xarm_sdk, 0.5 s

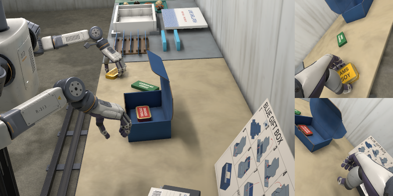R 447 -270 173, 8 3 -100, 94 34 9, 32, tips 15 23 124, 21 71 125, 4 71 125, -12 71 121, -27 73 109. L 385 523 15, 0 0 -100, -85 53 0, 57, tips 15 -8 125, 21 -81 125, 4 -79 126, -12 -79 122, -27 -86 110. Base. Camera 565 -1289 843, -1 88 -48, 100 -2 -4
right.set_servo_cartesian([447.4, -270.3, 172.6, 175.0, -0.1, 110.1])
right.set_gripper_position(286)
right.move_thumb(14.9, 23.3, 124.1)
right.move_index(21.2, 70.5, 125.4)
right.move_middle(4.0, 70.7, 125.3)
right.move_ring(-12.4, 71.2, 121.4)
right.move_little(-27.2, 73.4, 109.2)
left.set_servo_cartesian([385.3, 522.6, 14.9, 180.0, -0.1, -122.1])
left.set_gripper_position(505)
left.move_thumb(15.3, -8.0, 124.5)
left.move_index(21.1, -81.0, 125.5)
left.move_middle(3.8, -79.0, 125.5)
left.move_ring(-12.4, -78.6, 121.9)
left.move_little(-26.8, -86.1, 110.1)
base.move(0.0, 0.0, 0.0)

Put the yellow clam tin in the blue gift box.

right.set_servo_cartesian([447.4, -270.2, 172.7, 175.0, -0.1, 110.1])
right.set_gripper_position(284)
right.move_thumb(15.3, 23.8, 124.1)
right.move_middle(4.0, 70.2, 125.1)
right.move_ring(-12.3, 70.6, 121.3)
right.move_little(-27.1, 72.9, 109.2)
left.set_servo_cartesian([385.2, 522.8, 18.7, 179.9, -0.1, -122.1])
left.set_gripper_position(337)
left.move_thumb(15.5, -29.7, 122.4)
left.move_index(21.2, -68.9, 124.4)
left.move_middle(3.7, -74.3, 124.0)
left.move_ring(-12.4, -77.1, 120.9)
left.move_little(-27.4, -90.4, 109.0)
